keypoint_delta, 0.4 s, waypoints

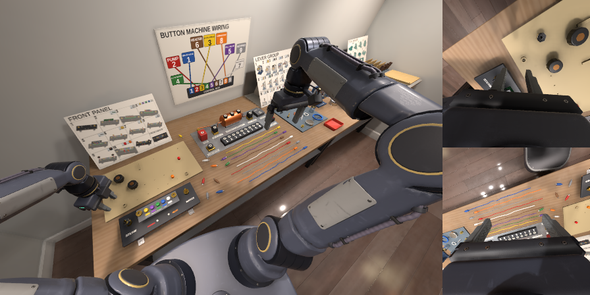R 222 349 424, 0 100 0, -95 0 -31, 110. L -445 591 221, 0 100 0, 1 0 100, 39. Base. Camera 704, 0 75 66, 100 0 0

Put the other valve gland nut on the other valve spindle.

R500500500 L449505547461500486538500512 B500500500
